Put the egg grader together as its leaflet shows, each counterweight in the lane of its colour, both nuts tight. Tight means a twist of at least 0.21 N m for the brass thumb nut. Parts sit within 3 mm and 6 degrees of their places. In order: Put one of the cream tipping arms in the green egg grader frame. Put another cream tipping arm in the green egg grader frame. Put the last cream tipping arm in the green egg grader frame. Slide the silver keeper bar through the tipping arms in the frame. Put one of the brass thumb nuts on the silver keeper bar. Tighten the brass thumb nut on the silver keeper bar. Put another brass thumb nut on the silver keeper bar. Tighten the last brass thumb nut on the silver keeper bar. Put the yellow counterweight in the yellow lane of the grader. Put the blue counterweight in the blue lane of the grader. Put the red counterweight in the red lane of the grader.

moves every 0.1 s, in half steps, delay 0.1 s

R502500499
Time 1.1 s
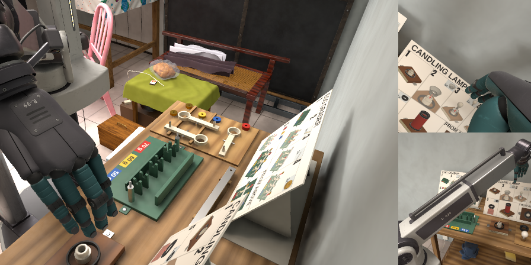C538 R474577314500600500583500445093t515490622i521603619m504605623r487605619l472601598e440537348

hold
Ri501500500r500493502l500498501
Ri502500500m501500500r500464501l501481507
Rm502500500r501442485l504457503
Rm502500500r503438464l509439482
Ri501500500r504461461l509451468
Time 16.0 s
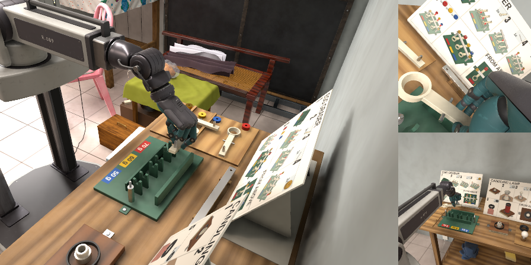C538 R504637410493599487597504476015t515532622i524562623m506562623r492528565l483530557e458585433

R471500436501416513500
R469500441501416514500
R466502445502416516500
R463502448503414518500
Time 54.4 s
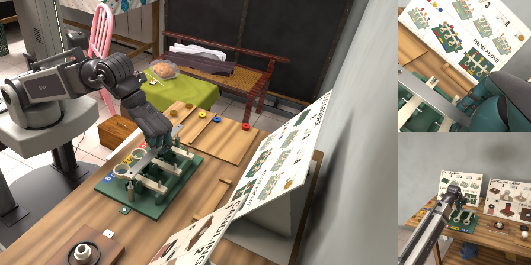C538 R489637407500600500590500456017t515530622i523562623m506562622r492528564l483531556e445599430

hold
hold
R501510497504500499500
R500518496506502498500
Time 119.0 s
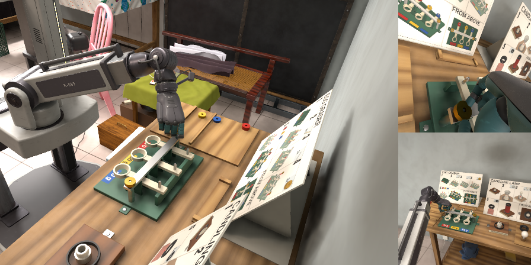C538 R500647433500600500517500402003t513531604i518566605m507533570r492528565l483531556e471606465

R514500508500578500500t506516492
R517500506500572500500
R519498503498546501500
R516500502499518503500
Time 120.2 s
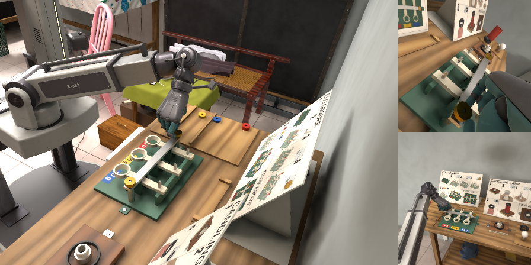C538 R501647434500600500463500407000t507535603i518567606m507533570r492528565l483531556e484605466

R502502495500440500500t501496500i500500499l501500500
R502502495500424500500t503491500i499504499m500500505r500500503l501500504
R500500496500422500500t506489502i500507499m500501510l500501505
R500500496500422500500t508490502i499506500m500502511r500502507l500501510
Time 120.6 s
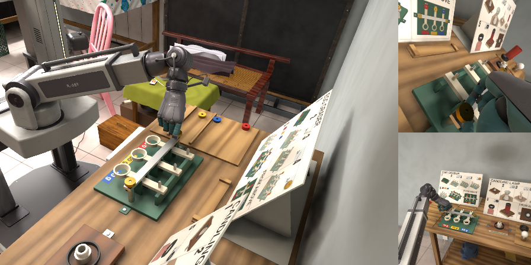C538 R502647434499600500504500400009t509528603i517570605m507533572r492528567l483531558e472606465

R499500496499428498500t506496500i500502500m499503510r500501506l500500506
R499500496499454498500t503500499i500499500m499503507l500500504
Ri500498500m500502505r500501503l500500505
R501500497t501501500m500501503r500501503
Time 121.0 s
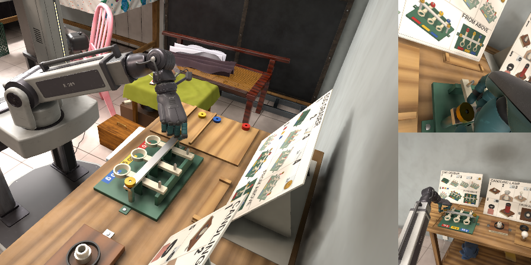C538 R501647433500600500544500410017t516522604i517574605m506536584r492529573l482531565e463607462

hold
Rt501501500i500499500r499501503l500501503
Rt501504500i501495500
Rl500501502
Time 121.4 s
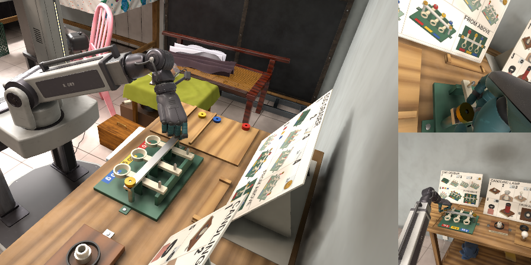C538 R501647433500600500544500410015t517524604i517572605m506536586r491531578l482532570e463607462

Rt500504500i500495500
Ri500495500r500500499
Rt500502500i499500500
Rt500502500i500501500
hold
Rt500504498i501491497m500500499r500500498l501500499
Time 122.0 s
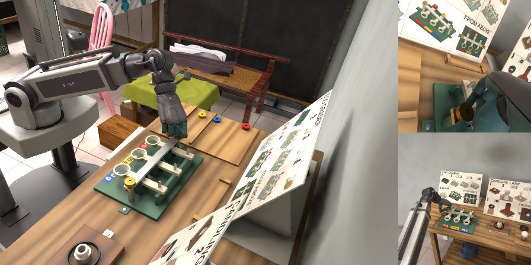C538 R501647433500600500544500410008t517529604i517568605m506536586r491531578l482532570e463607462

Rt501511495i503484493m500498496r500499496l501499497
Rt502517492i504480489l502499496
R498498501500504500500m500498496r500499496l502499496
R495498504500512500500t501518491i503482489m500498496r500499496l502500496
R497498508500522500500t501517491m500499496r500499496l501499496
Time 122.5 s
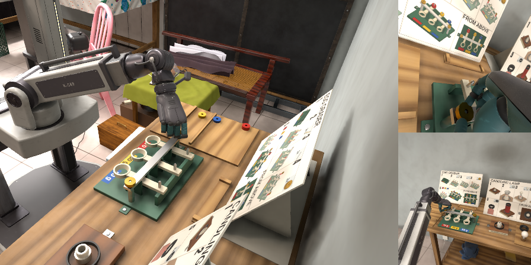C538 R501647433500600500540500408004t519531604i520566605m506534581r491530574l483531565e464607463

R497498510500530500500m500499496r500499496l501499496
R498498511500542500500i500480488m501499496r500499496l501499496
R500498511502554499500m501499496r500499496
R502498510501562502500m500499496r500499496
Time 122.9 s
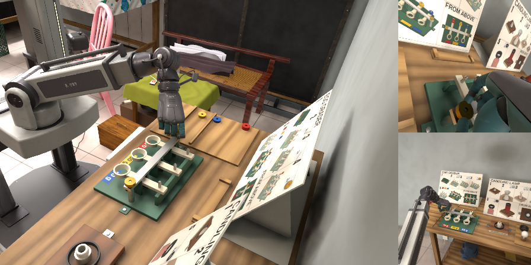C538 R501647434501600500511500401002t516533603i520568606m507532576r492529570l484530560e471606466

R502498510501560502500t504513493m500499496r500499496l500501499
R500498511500540500500
Rt508513493m500500497r500500496l500501499
Rt507513493l500501499
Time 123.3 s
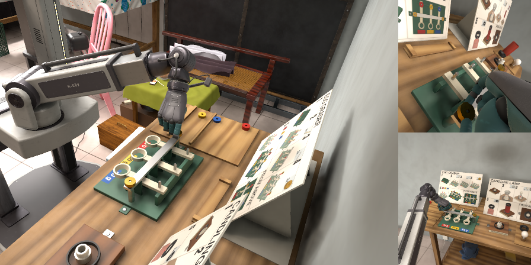C538 R502647434501600500484500401001t512534603i519568606m507531572r492528567l484530558e479606467

hold
R495496510500506500500
R497498510500524500500t507513492m500501499r500500497
R498498511501540502500
R498498511501532502500
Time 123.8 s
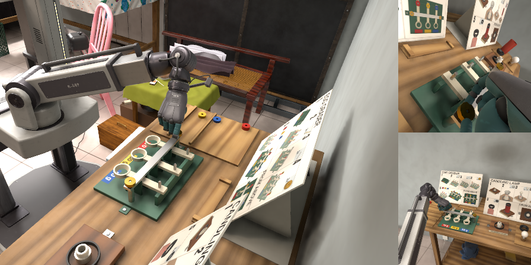C538 R502647434501600500475500403001t511534603i520568606m507532570r492528565l483531556e483605466

R497496510500516500500
hold
hold
R506496504t504510495i503484492
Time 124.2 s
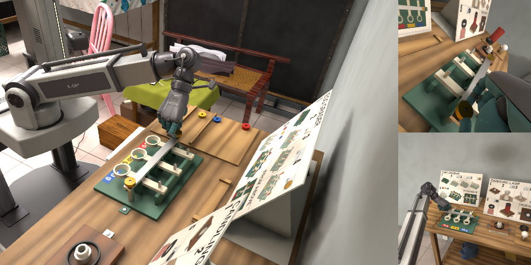C538 R501647435501600500465501406000t514535603i518567605m507533570r492528565l483531556e484605466

R506496500t501503498i501494498r500500499
Rt500499500i500501500r500500501l500500501
R506498500r499500500l500500499
R506498498t501499500i500500499r500500499l501500500
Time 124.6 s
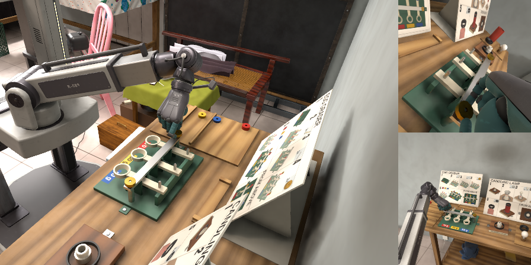C538 R501647435501600500464500407003t512534604i518570606m507533570r492528565l483531556e484605466

R504498494t501498499i500500499r500500499l501500500
Rt501496499i499502499l500500501
Rt502492500i499505500m500500505r500500503l500500502
Rt504490501i499505500m500501510l499500509
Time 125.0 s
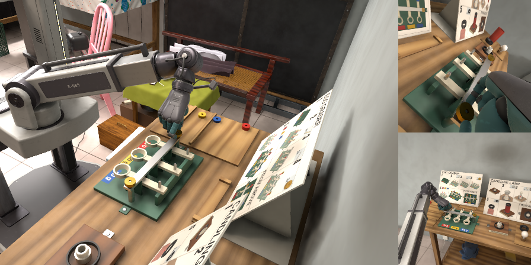C538 R502647434501600500465500406008t512529604i517572605m507533571r492528565l483531556e485605466

Rt505492501i500502500m500502511r499502507l500500506
R499496498t503497500i500499500m499503510r500501506l499501509
R501476504t501499500i500499500m499503507r500501505l500501505
R508458514500496500500m500502505r500501503l500502504
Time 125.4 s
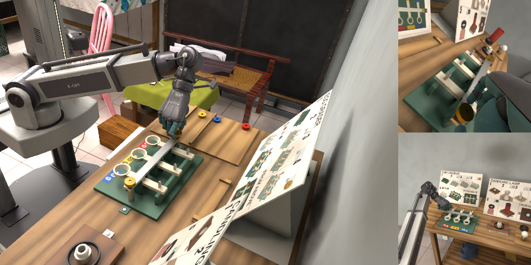C538 R502645435500600500464500407017t517522604i517574605m506535584r492529573l482531566e485603466

R521462550500488500500r500501503l500501502
R536482587500478500500l500501502
R547496610500474500500r500501503
R550500616500472500500l500500503
